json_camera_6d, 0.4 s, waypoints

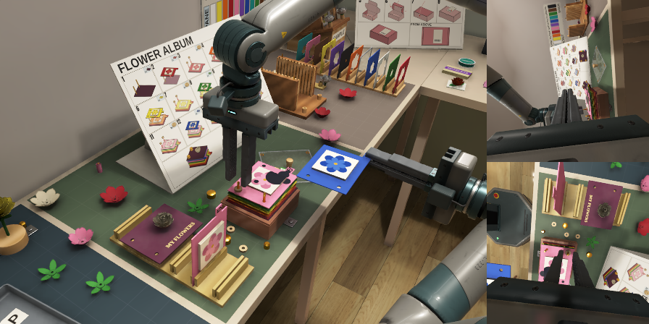R -9 27 844, -2 81 59, -84 -34 43, 24. L 247 -10 837, -79 -38 49, -2 80 59, 1. Base. Camera 631, 2 -80 -59
{"right": {"position": [-0.009, 0.027, 0.844], "rotation": [-0.543, 0.487, -0.685, -0.840, -0.338, 0.425], "gripper": 0.024}, "left": {"position": [0.247, -0.010, 0.837], "rotation": [0.618, -0.455, 0.640, -0.023, 0.804, 0.594], "gripper": 0.001}, "base": [0.000, 0.000, 0.000]}

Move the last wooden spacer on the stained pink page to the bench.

{"right": {"position": [-0.011, 0.045, 0.858], "rotation": [-0.547, 0.486, -0.682, -0.837, -0.342, 0.427], "gripper": 0.024}, "left": {"position": [0.246, -0.010, 0.837], "rotation": [0.629, -0.452, 0.632, -0.021, 0.803, 0.595], "gripper": 0.003}, "base": [0.000, 0.000, 0.001]}
